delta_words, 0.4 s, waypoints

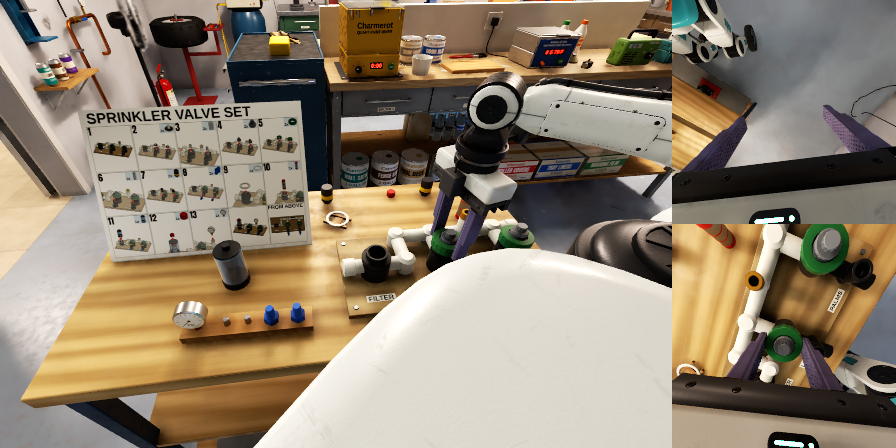R 211 403 401, 0 100 0, 35 0 -94, 57. L -494 150 -244, 0 100 0, -64 0 -77, 128. Base. Head -50 42. Camera 487, 0 67 74, 100 0 0

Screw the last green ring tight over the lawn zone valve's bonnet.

R right 0 cw 53 tipleft 1 close 10 L right 0 B500500500 E501500
